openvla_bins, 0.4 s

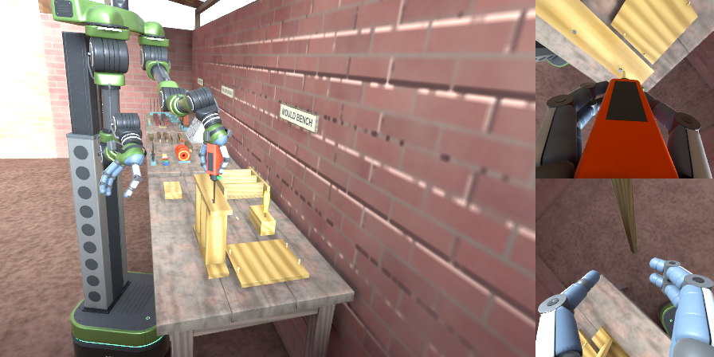R -444 38 999, -23 92 -30, -91 -10 41, 70, tips 0 -44 146, 12 42 147, -12 43 147. L -181 -34 1161, -6 95 30, 81 22 -54, 35, tips 0 26 144, 12 -27 145, -12 -27 146. Base. Camera 745, 8 -95 -31

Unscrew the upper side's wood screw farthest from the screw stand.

128 128 128 128 128 128 141 128 128 128 128 128 128 128 128 128 129 120 125 128 128 128 41 128 128 128 128 128 128 128 128 128 128 128 128
